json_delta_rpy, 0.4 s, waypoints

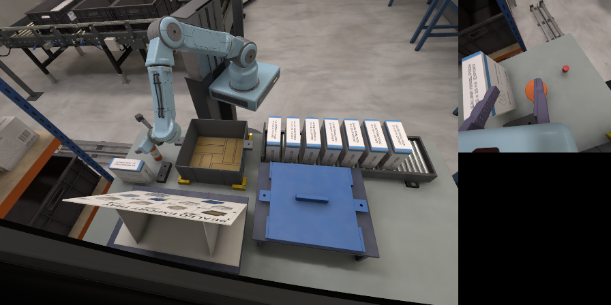R -111 -567 142, -81 -11 -58, -15 99 2, 61. Base. Camera 569 -849 813, -38 46 -80, 85 51 -12

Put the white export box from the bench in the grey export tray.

{"arm": {"position": {"x": 3.8, "y": -88.8, "z": 8.7}, "rotation": {"roll": 0.4, "pitch": -3.0, "yaw": 12.7}}}
